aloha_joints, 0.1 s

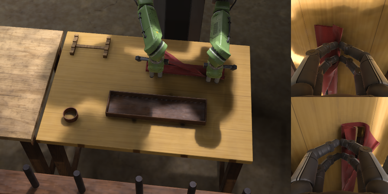R joints -17 7 33 49 138 130 -29, 451 -59 30, -28 0 -96, -96 0 28, 0, tips 18 -6 146, 18 7 146, -18 9 146, -18 -4 146. L joints -1 1 37 52 131 133 -49, 452 190 31, -27 0 -96, 96 0 -27, 0, tips 18 5 147, 18 -10 147, -18 -8 147, -18 7 148. Torso joints 745. Base. Camera 1654 54 1589, -56 -8 -83, -13 99 -1
[-0.015, 0.014, 0.644, 0.905, 2.288, 2.329, -0.847, 0.00, 0.018, 0.005, 0.147, 0.018, -0.010, 0.147, -0.018, -0.008, 0.147, -0.018, 0.007, 0.148, -0.304, 0.118, 0.576, 0.848, 2.407, 2.271, -0.510, 0.00, 0.018, -0.006, 0.146, 0.018, 0.007, 0.146, -0.018, 0.009, 0.146, -0.018, -0.004, 0.146, 0.745, 0.000, 0.000, 0.000]

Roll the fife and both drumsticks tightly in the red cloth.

[-0.016, 0.016, 0.643, 0.904, 2.288, 2.329, -0.846, 0.00, 0.018, -0.011, 0.138, 0.018, 0.014, 0.134, -0.018, 0.016, 0.134, -0.018, -0.019, 0.133, -0.304, 0.119, 0.575, 0.848, 2.407, 2.270, -0.509, 0.00, 0.018, -0.006, 0.145, 0.018, 0.005, 0.145, -0.018, 0.007, 0.145, -0.018, -0.003, 0.145, 0.745, 0.000, 0.000, 0.000]
